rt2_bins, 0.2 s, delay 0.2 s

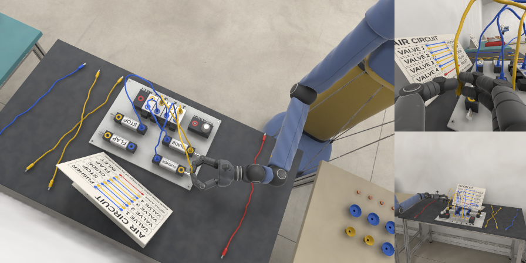R 839 -515 144, 53 -83 -17, -84 -50 -20, 1, tips 0 -15 158, 15 5 162, -15 12 160. Base. Camera 1055 -473 1251, -32 -10 -94, -56 82 10

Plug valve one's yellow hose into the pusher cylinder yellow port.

0 128 111 115 122 131 123 255 128 128 128 128 128 128 128 128 128 128 128 128
